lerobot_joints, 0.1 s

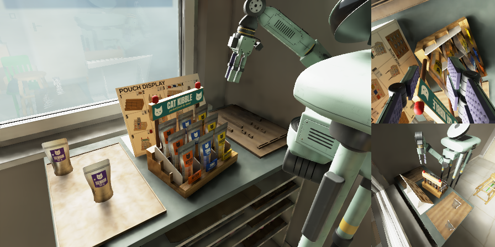R joints 69 113 -50 96 129 -111 -23, 609 -47 331, 8 23 -97, -95 32 0, 38. Torso joints 602. Base. Camera -21 570 585, 74 -48 -48, -54 -84 0
{"j1.pos": 68.9, "j2.pos": 113.5, "j3.pos": -49.6, "j4.pos": 95.7, "j5.pos": 129.4, "j6.pos": -110.7, "j7.pos": -22.8, "grip.pos": 32, "t1.pos": 602.1, "forward.pos": 0.0, "left.pos": 0.0, "turn_left.pos": 0.0}

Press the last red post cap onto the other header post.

{"j1.pos": 71.0, "j2.pos": 111.9, "j3.pos": -48.9, "j4.pos": 97.8, "j5.pos": 129.6, "j6.pos": -111.3, "j7.pos": -23.3, "grip.pos": 32, "t1.pos": 602.1, "forward.pos": 0.0, "left.pos": 0.0, "turn_left.pos": 0.0}
